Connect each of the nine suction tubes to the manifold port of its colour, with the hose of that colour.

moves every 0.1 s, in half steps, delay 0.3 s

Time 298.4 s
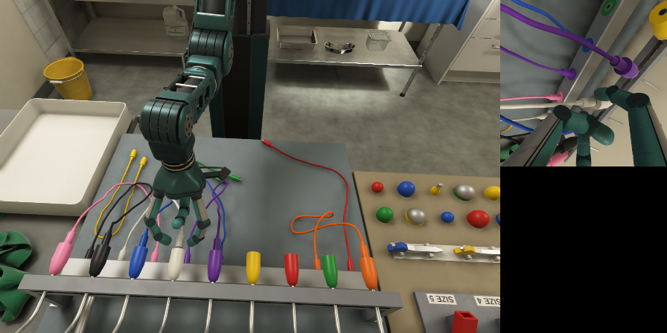C552 R468635306497579439496439421037t500529606i522513650m478513650e480588392

hold
R499504516500496500500
R498506531500492500500
R496504525500494500500
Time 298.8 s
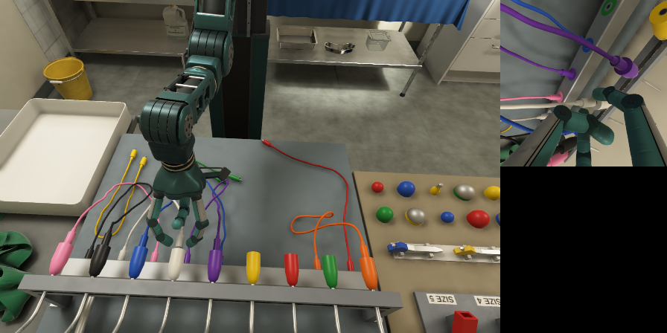C552 R468636306497579439496439421035t500529606i521512653m479512652e480588392

hold
hold
hold
hold
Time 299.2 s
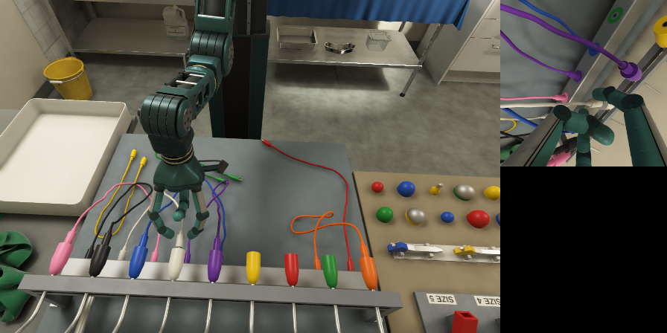C552 R468636311500579439500439421035t500529606i521512653m479512652e480591396

hold
Ri485491497m514492498
Ri479488489m521488490
Ri479488488m521488488
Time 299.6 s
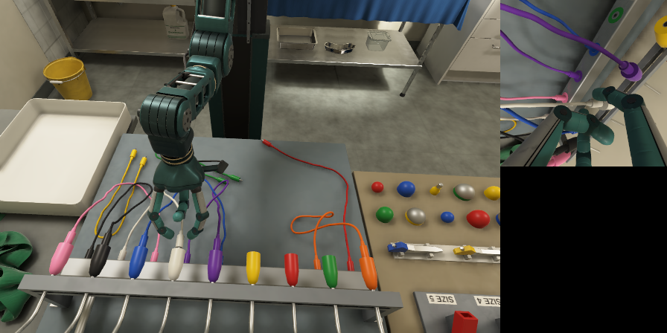C552 R468636310500579439500439421035t500529606i521512653m479512652e480591396

Ri480488485m521488485
Ri480488484m520488484
Ri480488484m520488484
hold
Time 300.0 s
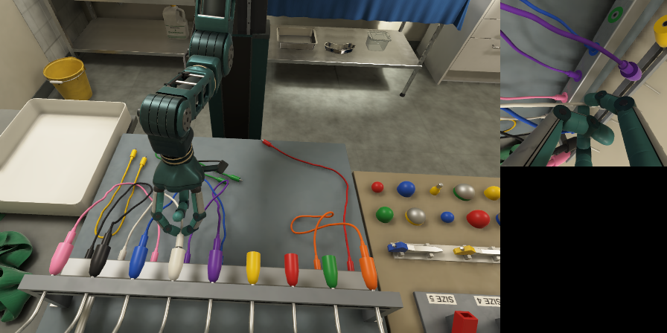C552 R468636310500579439500439421017t500529606i509505648m491505649e480591396

hold
hold
R501500494
R502498487500502500500
R502494479498504500500
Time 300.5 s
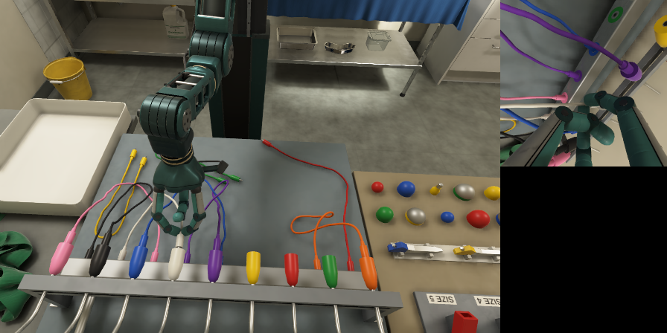C552 R468636310500579439500439421016t500529606i508505648m491505648e480591395

R503492471498504500500
R503490463498504500500
R500490457
R500490455
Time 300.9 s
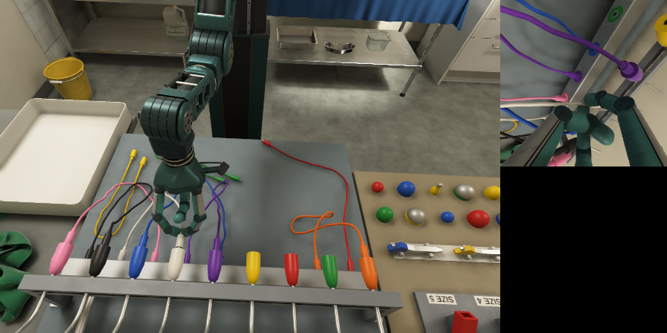C552 R468637310499580440498440420016t500529606i508505648m491505648e480590394

R499490462
R499490460
R499490464
R499492486
